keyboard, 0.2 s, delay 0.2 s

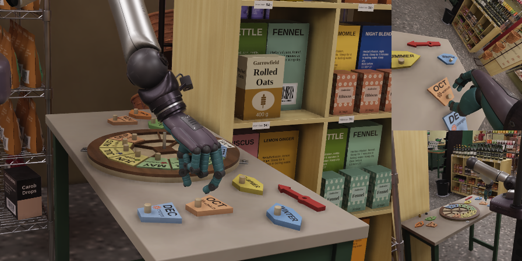R 23 378 1021, 0 100 0, 87 0 -50, 31, tips 15 23 124, 24 70 125, 7 70 125, -10 40 66, -21 39 60. Base. Camera 437, 1 26 97, 100 -5 0

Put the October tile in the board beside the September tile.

> f1 x1
